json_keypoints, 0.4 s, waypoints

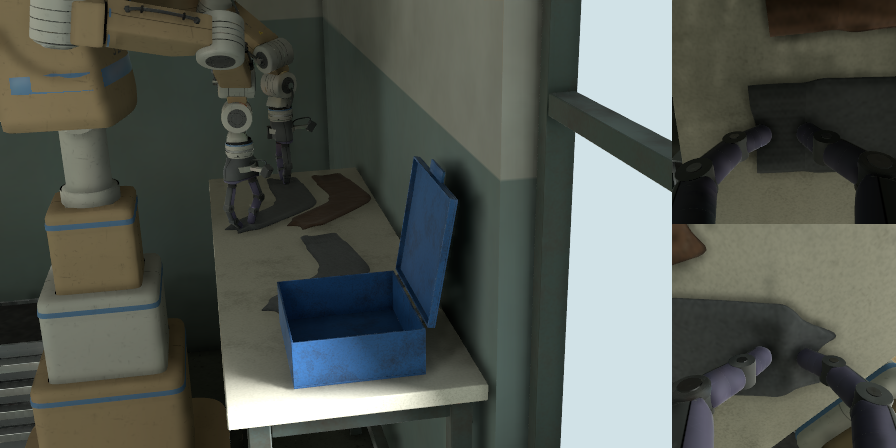R 331 -55 17, 0 0 -100, -75 -66 0, 19, tips 0 -18 146, 0 18 147. L 446 244 17, 0 0 -100, 14 -99 0, 19, tips 0 18 146, 0 -17 147. Base. Camera 273 -1994 700, 12 93 -34, 99 -15 -4
{"right": {"points": [331.3, -55.6, 137.4, 345.7, -42.5, 17.4, 316.5, -68.2, 17.4], "thumb": [0.0, -17.8, 146.1], "index": [0.0, 17.7, 146.7]}, "left": {"points": [446.5, 244.0, 137.4, 449.1, 225.2, 17.4, 443.7, 263.6, 17.5], "thumb": [0.0, 18.1, 145.9], "index": [0.0, -17.3, 146.5]}, "base": [0.0, 0.0, 0.000]}

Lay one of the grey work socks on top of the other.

{"right": {"points": [334.0, -52.8, 135.8, 343.3, -44.3, 15.9, 325.1, -60.5, 15.8], "thumb": [0.0, -10.2, 146.1], "index": [0.0, 9.7, 146.6]}, "left": {"points": [446.7, 239.0, 136.7, 448.6, 227.2, 16.7, 445.2, 251.6, 16.7], "thumb": [0.0, 10.6, 145.9], "index": [0.0, -9.9, 146.5]}, "base": [0.0, 0.1, 0.000]}
